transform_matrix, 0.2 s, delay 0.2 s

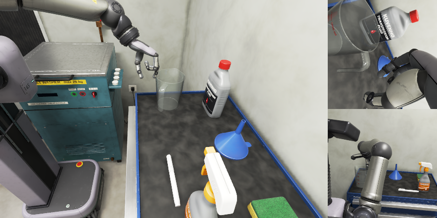R 582 -121 189, 0 -30 -96, 100 0 0, 19, tips 13 17 104, 13 60 105, 6 36 63, -9 34 55. Camera 549 -617 458, 14 75 -64, 99 -14 6
matrix: -0.002 1.000 0.002 0.582 0.955 0.003 -0.296 -0.121 -0.296 0.002 -0.955 0.189; gripper: 0.019; thumb: 0.013 0.017 0.104; index: 0.013 0.060 0.105; middle: 0.006 0.036 0.063; ring: -0.009 0.034 0.055

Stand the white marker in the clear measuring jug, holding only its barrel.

matrix: 0.000 1.000 0.005 0.602 0.863 0.002 -0.506 -0.224 -0.506 0.004 -0.863 0.138; gripper: 0.022; thumb: 0.012 0.015 0.105; index: 0.012 0.063 0.105
